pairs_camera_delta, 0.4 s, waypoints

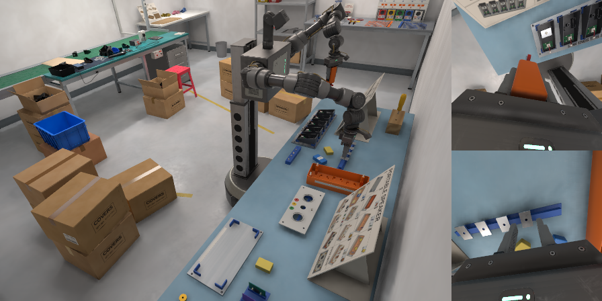R 617 11 1447, 6 82 57, -55 50 -67, 40. L 676 -479 1808, 6 82 57, -90 29 -32, 42. Base. Camera 931, -6 -82 -57

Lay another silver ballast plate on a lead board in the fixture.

R: position x=+3 y=+21 z=+15 rotation rx=+0.0 ry=+0.3 rz=+0.1 | L: position x=+0 y=-1 z=+0 grip=-10 | base forward=+0 left=+0 turn_left=+0.0
